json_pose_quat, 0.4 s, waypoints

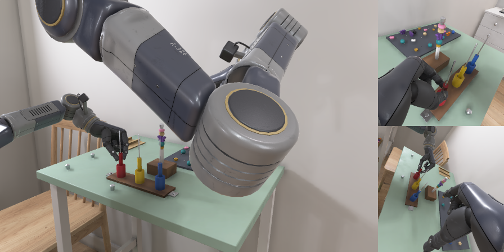R 360 -301 243, 6 16 -99, 34 92 17, 72, tips 15 -12 123, 15 106 124, 6 44 74, -10 40 67, -21 39 59. L 382 21 73, -36 -61 -71, -86 50 0, 0, tips 14 -37 123, 16 -56 125, 6 -45 62, -10 -42 56, -22 -41 51. Base. Camera -215 -558 391, 84 47 -26, 49 -87 2
{"right": {"position": [0.360, -0.301, 0.243], "rotation": [0.017, 0.176, 0.981, 0.083], "gripper": 0.072, "thumb": [0.015, -0.012, 0.123], "index": [0.015, 0.106, 0.124], "middle": [0.006, 0.044, 0.074], "ring": [-0.010, 0.040, 0.067], "little": [-0.021, 0.039, 0.059]}, "left": {"position": [0.382, 0.021, 0.073], "rotation": [0.331, 0.461, -0.801, 0.189], "gripper": 0.000, "thumb": [0.014, -0.037, 0.123], "index": [0.016, -0.056, 0.125], "middle": [0.006, -0.045, 0.062], "ring": [-0.010, -0.042, 0.056], "little": [-0.022, -0.041, 0.051]}, "base": [0.000, 0.000, 0.000]}

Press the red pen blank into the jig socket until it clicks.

{"right": {"position": [0.359, -0.301, 0.243], "middle": [0.006, 0.043, 0.075], "little": [-0.021, 0.039, 0.060]}, "left": {"position": [0.382, 0.021, 0.076], "rotation": [0.331, 0.460, -0.802, 0.190], "gripper": 0.002, "thumb": [0.014, -0.035, 0.124], "index": [0.016, -0.059, 0.125], "ring": [-0.010, -0.043, 0.056], "little": [-0.021, -0.041, 0.051]}}
